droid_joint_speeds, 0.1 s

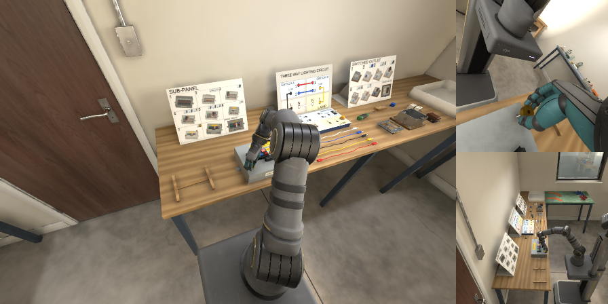R joints 30 34 6 88 17 88 -149, 407 -109 100, 0 0 -100, -50 86 0, 19, tips 13 21 105, 20 51 106, 5 53 106. Torso joints 560. Base. Camera 15 133 681, 64 -22 -74, -32 -95 0

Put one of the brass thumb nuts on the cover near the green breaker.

[0.00, 0.04, 0.00, 0.02, 0.00, -0.06, -0.02, 0.95, 0.000, 0.000, 0.000, 0.000, 0.000, 0.000, 0.004, 0.012, 0.001, 0.000, 0.000, 0.000, 0.00]
